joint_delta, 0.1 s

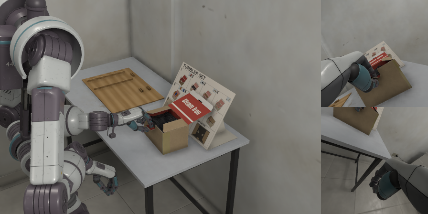R joints -21 45 -48 128 -37 -77 96, 169 -195 683, 1 -1 -100, 90 -43 1, 0, tips 18 55 148, 32 62 154, 4 64 154. L joints -5 12 -45 118 -67 -48 67, 454 -63 837, 64 -4 -76, -76 2 -64, 0, tips 22 -47 152, 24 -72 154, 9 -54 89. Torso joints 554. Base. Camera -301 -1492 1926, 43 74 -52, 86 -51 -1

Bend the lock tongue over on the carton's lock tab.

R501500500500500500499500t500493503i500504502m500501500 L539505487537665402382500t500498500i501506498m500500499 B500500500
